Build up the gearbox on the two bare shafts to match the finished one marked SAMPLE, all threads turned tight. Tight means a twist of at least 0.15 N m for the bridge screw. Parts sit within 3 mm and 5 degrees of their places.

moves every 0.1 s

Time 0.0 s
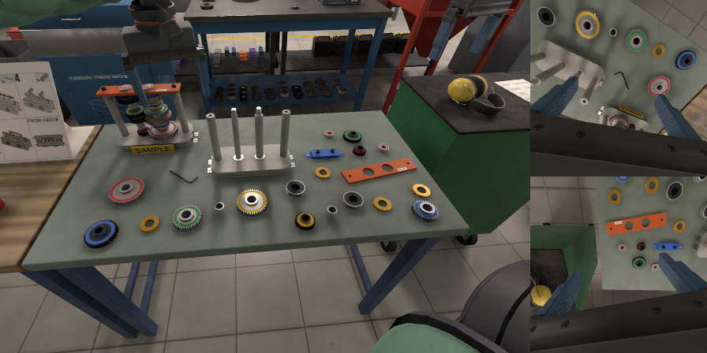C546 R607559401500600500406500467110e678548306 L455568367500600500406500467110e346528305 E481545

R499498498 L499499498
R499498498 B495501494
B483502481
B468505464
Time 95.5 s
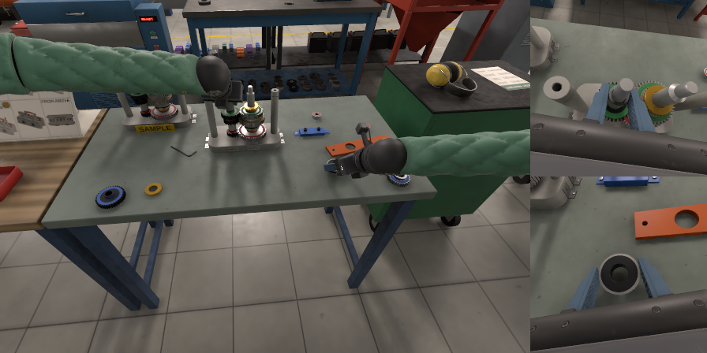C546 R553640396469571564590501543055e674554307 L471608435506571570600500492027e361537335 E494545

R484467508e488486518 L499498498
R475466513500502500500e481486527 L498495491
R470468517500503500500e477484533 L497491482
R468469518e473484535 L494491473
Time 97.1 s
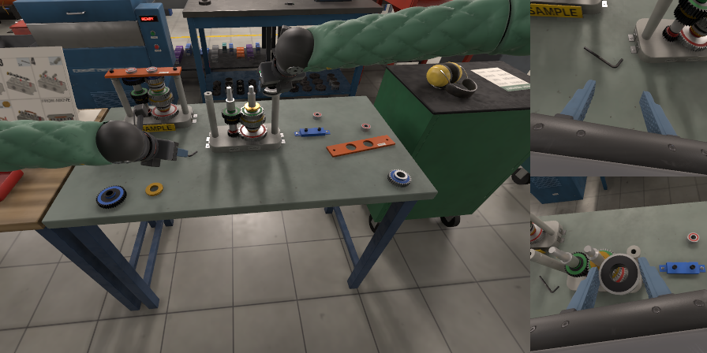C546 R502590428479571568596500529055e632524348 L432623389515571569598500479065e321546292 E494545

R468484520 L467516468499503500500e477510457
R472490517500502500500 L473512473500503500500
R477496514 L478511477500502500500
R485502509 L486508484500502500500
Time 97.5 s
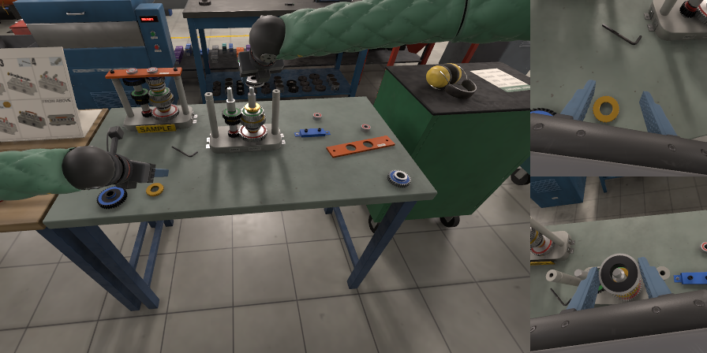C546 R491588436481571568596500527055e619523355 L421630378517571569597500476065e313551274 E494545

R491501506501501501500 L491503490
R497500502 L496501494
hold
hold
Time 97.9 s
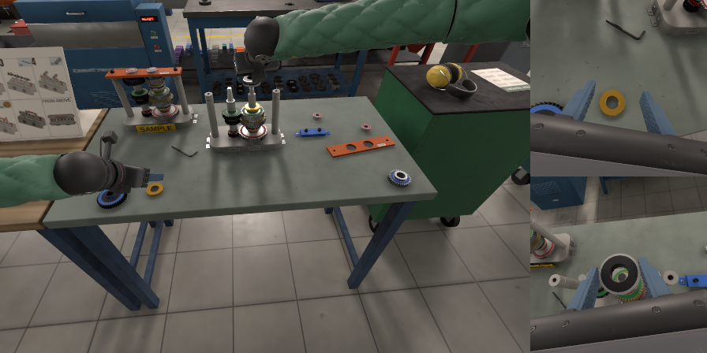C546 R489589437481571568597500526055e616524357 L419630376518571569597500475065e311552269 E494545

hold
hold
hold
R502498499
R503498499 L503499500
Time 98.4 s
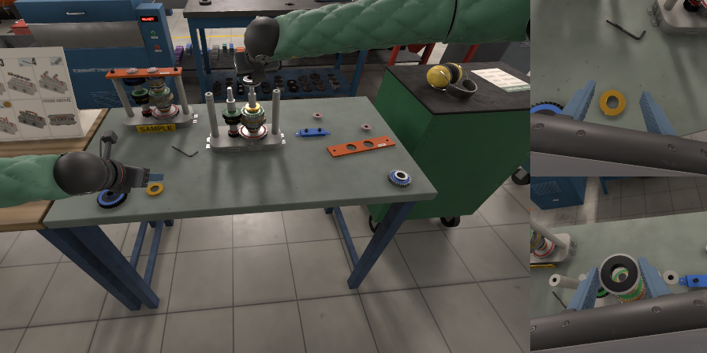C546 R489589437482571568597500526055e616524357 L419630376518571569597500475065e311552269 E494545

R503498499
hold
hold
R500505499 L500506499
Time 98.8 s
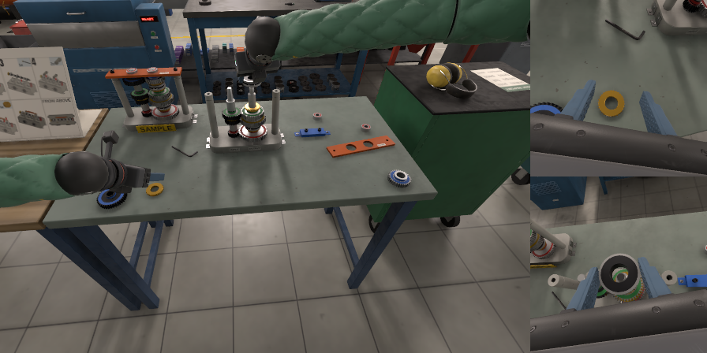C546 R489589437481570568597500526055e616524356 L419631376518571569597500475065e311553269 E494545

R500511499 L500514500
R501515499 L500519500e503506511
R502515499e495510504 L499521500e504506511
R502517499e493510505 L500519499
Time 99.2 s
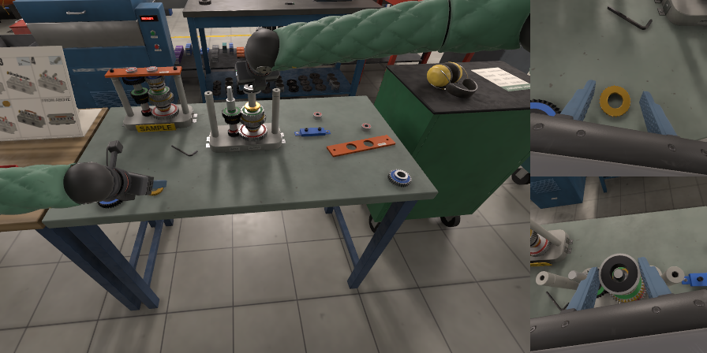C546 R489596437481571568597500526055e616527357 L418639377518571568597500475065e312554271 E494545

R501517498 L501515499
R501521498 L501510499
R502525499 L501506499500500500460
R502519499e494513505 L501502499500500500460
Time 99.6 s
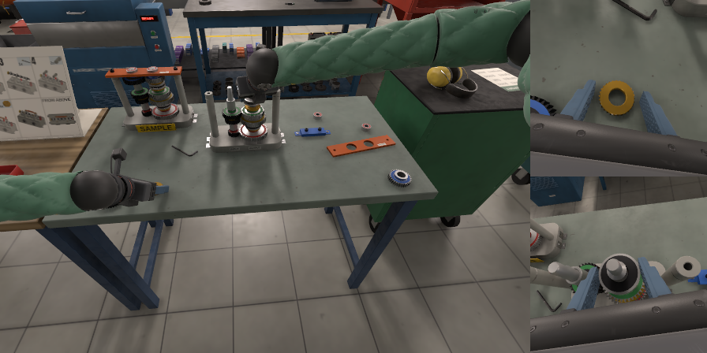C546 R489606437481571568597500526055e615532359 L419644377518571569597500475062e312557273 E494545

R501511499500500500500 L501499499500500500460
R501504499 L501499499500500500460
L501499500500500500490
L501499500500500500490
L501499500500500500490
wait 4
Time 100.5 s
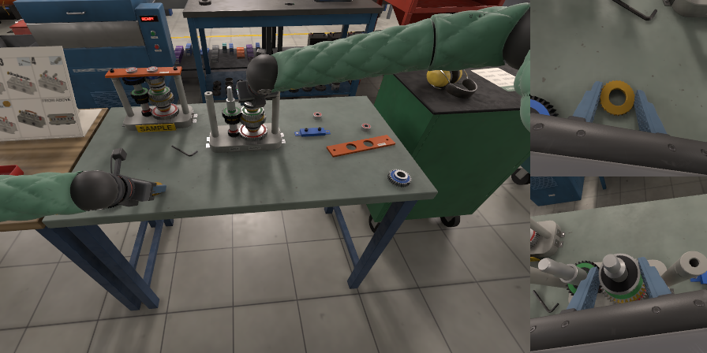C546 R489608437481570568597500526055e614534360 L419644377518571569597500475047e312557273 E494545

R502499499499500500511 L501493499
L502485500
L506476504e502488508
R501498497 L511471508
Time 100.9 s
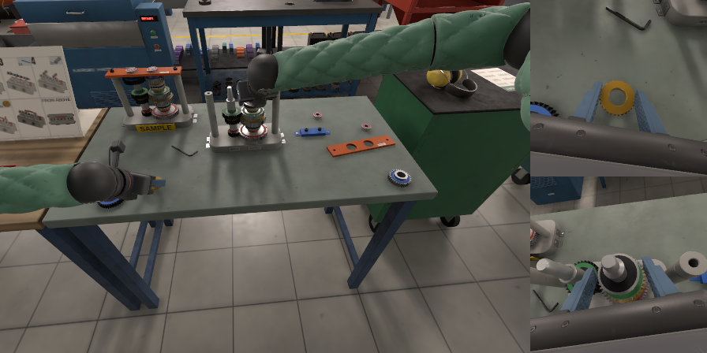C546 R489608437481571568597500526066e615534359 L420637378518571569597500475047e312555273 E494545

R504494490 L518471513500499501500
R507491481 L524473518500498500500
R514490475e513497493 L527475521500498500500e518488540
R521492472500499500500e520497489 L527477521500498500500e519487540
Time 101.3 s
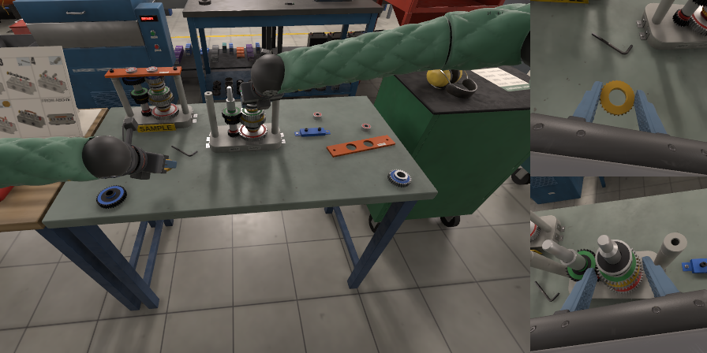C546 R493605429481571568596500526066e619532357 L430626386516571569597500477047e317550284 E494545

R534497474500498500500e531501484 L527476521500498500500e522488537
R544505478500498500489e539507479 L528476521500498500500e522489537
R550508480500498500500e543510475 L528475521e524488535
R551509481500498500500e543511472 L527476522500498500500e525488535
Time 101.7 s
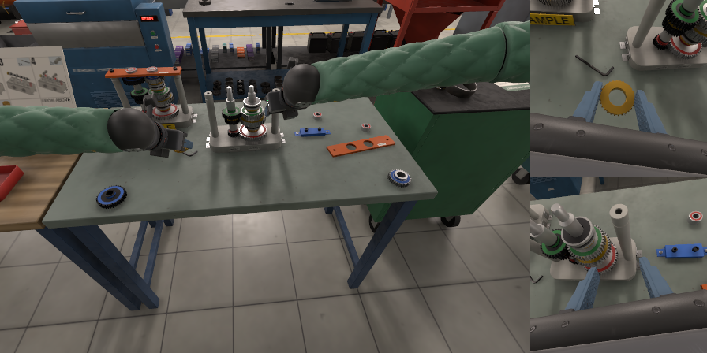C546 R511607419479571567596500529055e636533346 L441617396514571569598500480047e325544298 E494545

R550509482500497500500e542510470 L526477521501498500500e525489532
R550509481e541510467 L526476521501498500500
R549509481500498500500e540511465 L526476520500498500500
R550510481500498500500e538512463 L527476521500498500500
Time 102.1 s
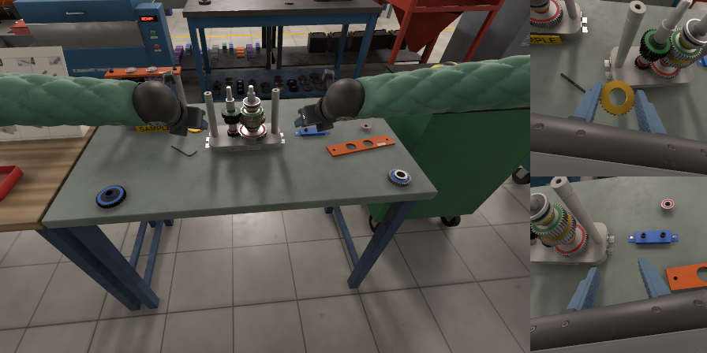C546 R533612412477571567595500533055e656537330 L452607405512571569599500483047e335538310 E494545

R549509482500498500500e535511462 L527476521500498500500
R549509482500497500500e535511458 L526477521500498500500
R549509481e533512456 L525477521
R550509481500498500500e531513454 L525476521501498500500
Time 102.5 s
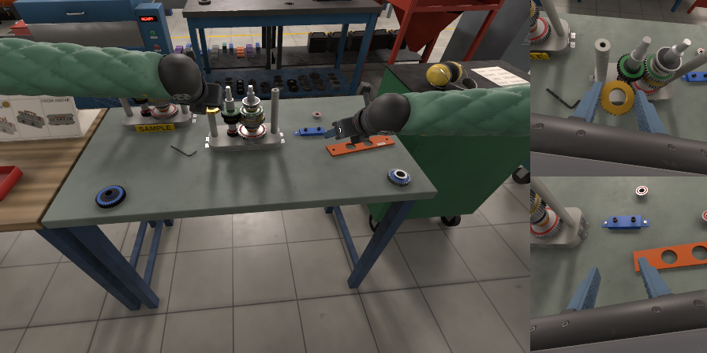C546 R554616404474571566593500536055e672542310 L463598415510571569599500485047e345531321 E494545

R549508481500498499500e528511454 L525477522501498500500
R549509481500498500500 L526479522500498500500
R549509481500497500500 L527482523500498500500
R548509481 L527485523501498500500
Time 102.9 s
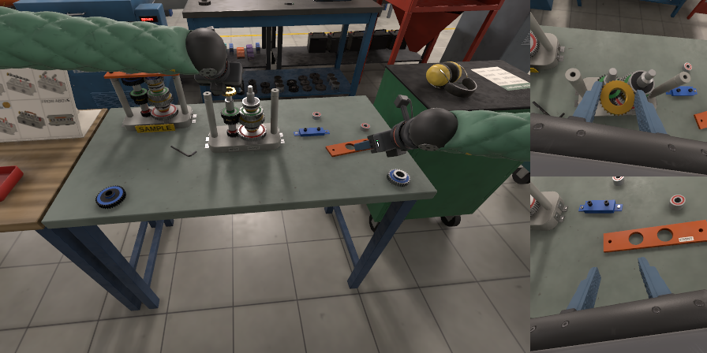C546 R576621396472571565592500539055e684548287 L475590426508571570599500489047e357527331 E494545

R549509481500498500500 L527489523501498500500e535498524
R546508482500498500500 L524493520e532499521
R540506484500498500500 L520497516500499500500e528502518
R534505487 L516499513e525504516
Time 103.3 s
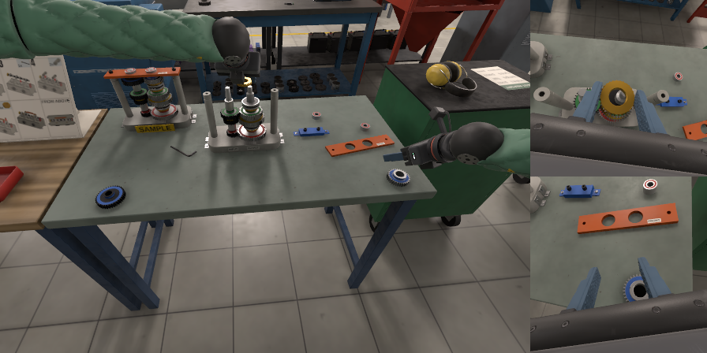C546 R594625389470570564591500542055e691555263 L485588435506571570600500491047e368525339 E494545

R526504490499499499500 L511501510501499499500
R516502493 L507501506501499499500
R507500496500499500500 L502500503
L500498500
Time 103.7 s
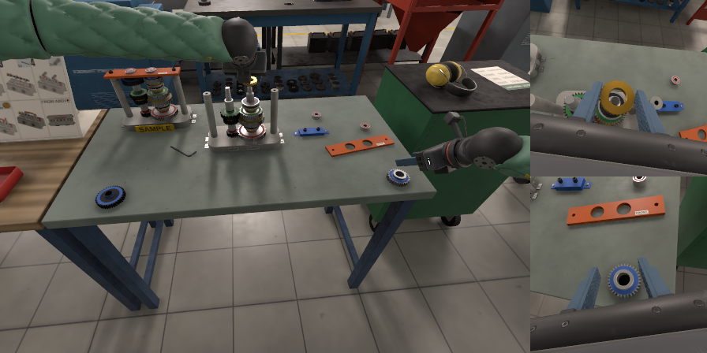C546 R601626387469571564590500543055e692558254 L488589437506571570600500492047e373527342 E494545

hold
hold
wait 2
R498499499
R496498499 L497498498
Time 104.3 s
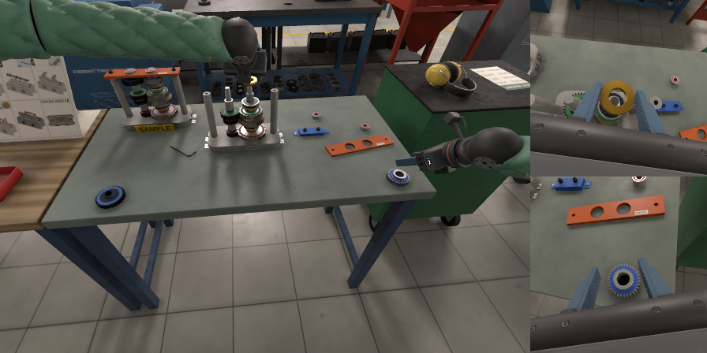C546 R601626387469571564590500543055e692558254 L488589437506571571600500492047e373527342 E494545

hold
R498498498 L498498498
hold
hold
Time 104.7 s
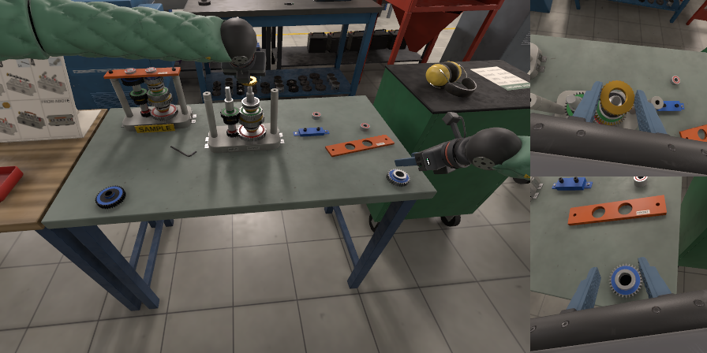C546 R600626387469571564590500543055e692558255 L487589437506571571600500492047e373527341 E494545

R499506499 L500506498
R499513499 L500513498
R500519500 L499517499
R500521500 L499518499e507511506
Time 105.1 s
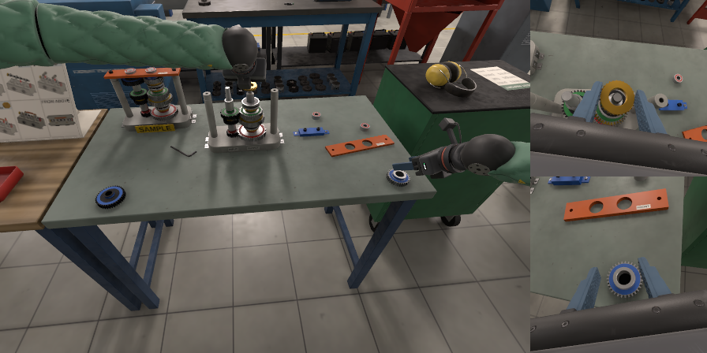C546 R600632387469571563590500543055e692558257 L487594437506571570600500492047e373530342 E494545

R500520499 L499519499
R500514498 L499519498500500500500
R499509498 L499517498
R498505499 L499512498
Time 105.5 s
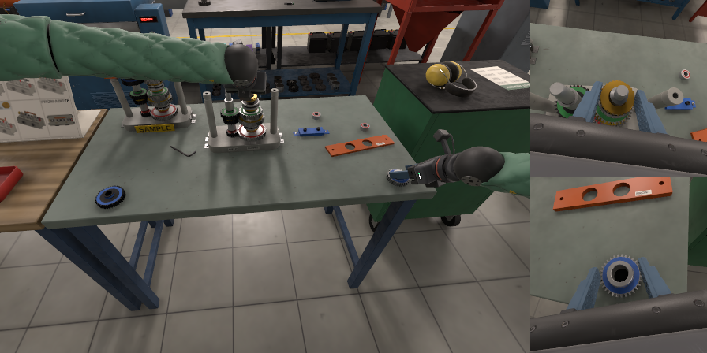C546 R600639387469571564590500543055e692558259 L487603437506571570600500492047e373534343 E494545

L499506499
hold
hold
R500498499500500500460
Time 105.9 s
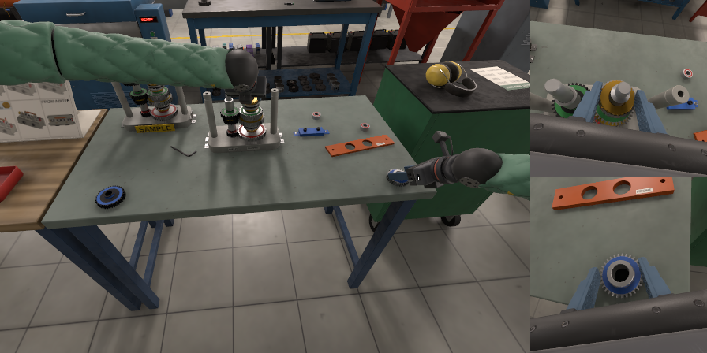C546 R600640387469571563590500543055e692557259 L488605437506571571600500492047e373535344 E494545

R500498499500500500460
R499498499500500500460
R499499499500500500460
R499499499500500499490
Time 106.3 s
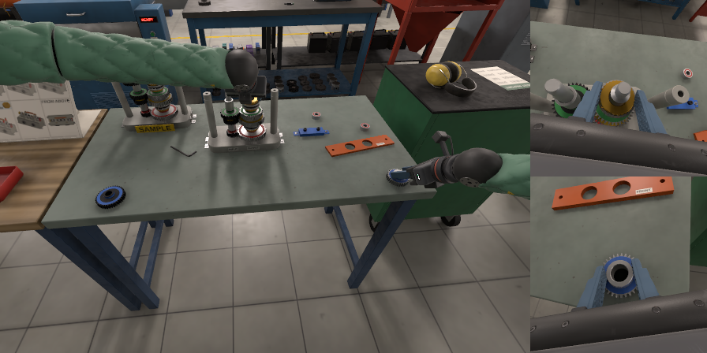C546 R600640387469571563590500543037e692558260 L488605437506571571600500492047e373535344 E494545

R499499499500500499490
R499499499500500500490
hold
hold
hold
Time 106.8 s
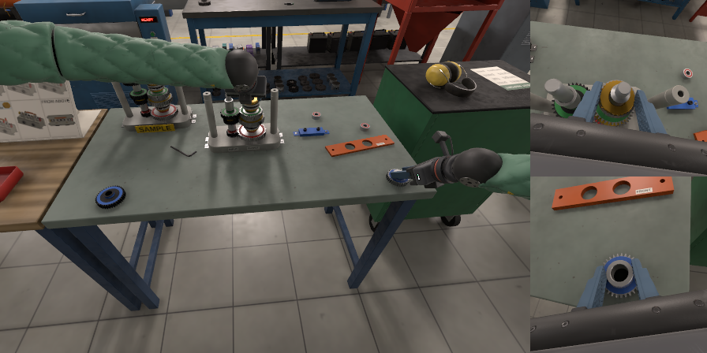C546 R600640387469571563590501543037e692557260 L488605437506571571600500492047e373536344 E494545

R499490499 L499499499499500500512
R496480500
R486472505501501500500 L499499498500500500500
R475468509 L499498497
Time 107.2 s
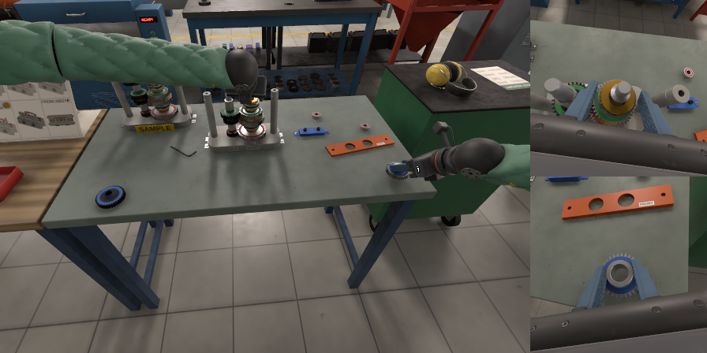C546 R598634388470571564590500543037e691557260 L487605437506571570600500492059e373535344 E494545

R466470513500502500500 L498494490e503496501
R461475516500502500500 L496491481
R458477517 L492489473
R457477516501502500500 L485492469
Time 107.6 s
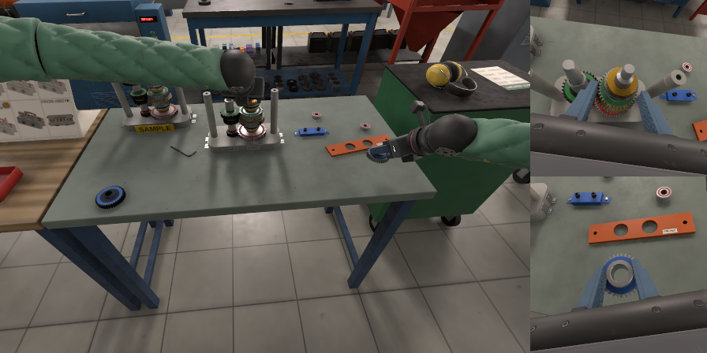C546 R580622396472571564592500540037e688552276 L485602428506571570600500492059e370533341 E494545

R458477516e481484552 L473498469500501500500e474502484
R459478516500502500500 L462506471500502500485e466504478
R459477517500502500500 L456509472500503500500e463507474
R459478516 L456510473e462510472
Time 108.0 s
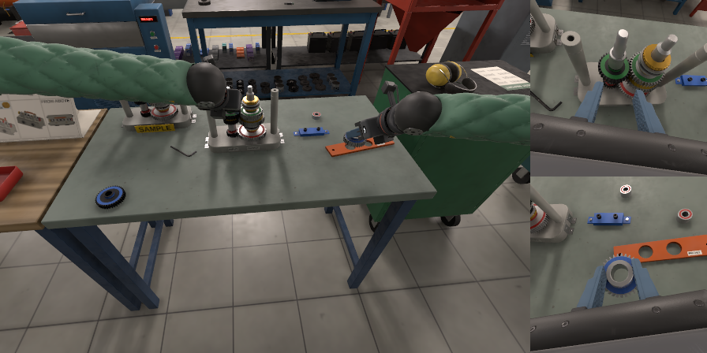C546 R563614404474571565593500537037e680546296 L470605416508571570599500489044e355534330 E494545

R459477516501501500500 L456511473499502500500e463510470
R459477517501502500500 L456511472500502500500e463511467
R459478516500502500500 L457510473500502500500e464510465
R458477517500502500500 L455511473500503500500e464510461
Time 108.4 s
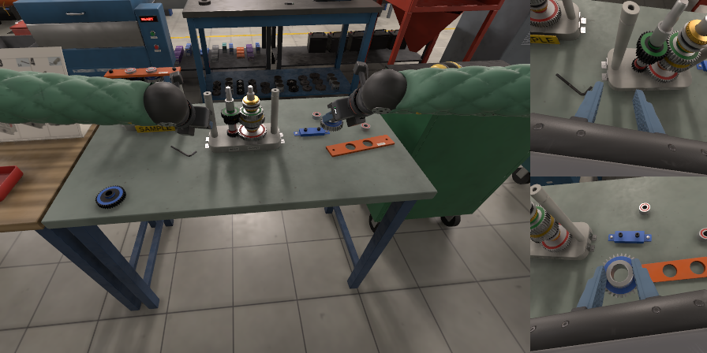C546 R548606410475571566593500535037e669539314 L453609406510571570599500486044e338537315 E494545

R458477517500502500500 L455510473e465510459
R459478517501502500500 L454511472500502500500e467511457
R459478516501502500500 L456511473499502500500e469511456
R459478516500502500500 L456511473499502500500e473511455
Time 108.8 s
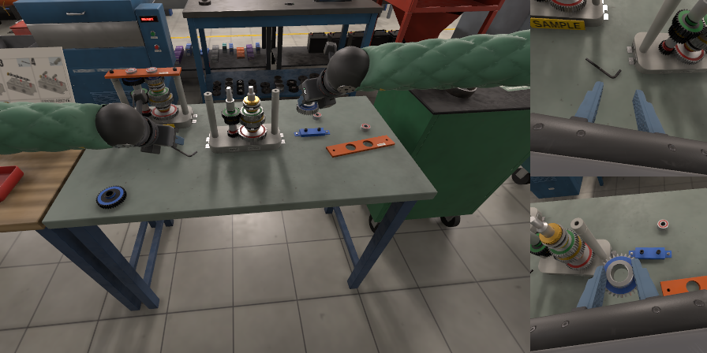C546 R528596419478571567595500532037e655532330 L432615393513571569598500482044e323542294 E494545

R459478516500502500500 L456511473500502500500e475510453
R459479516 L456510473500503500500e476510450
R458480517501502500500 L456509473500503500500e478511448
R459483517 L457510473500502500500e481513448
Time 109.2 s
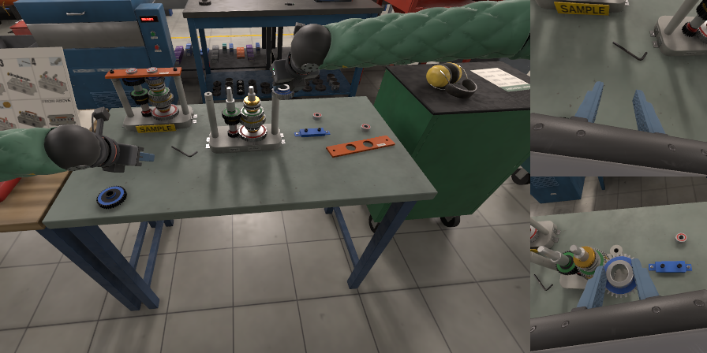C546 R510589427480571567596499529037e639526343 L413620382515571569598500478044e311546270 E494545

R459487517501502501500 L457511473500502500500e484513447
R460489517500502501500 L459509474500502500500e488510450
R466493514 L465508477500502500500
R473495512501501500500 L471506481
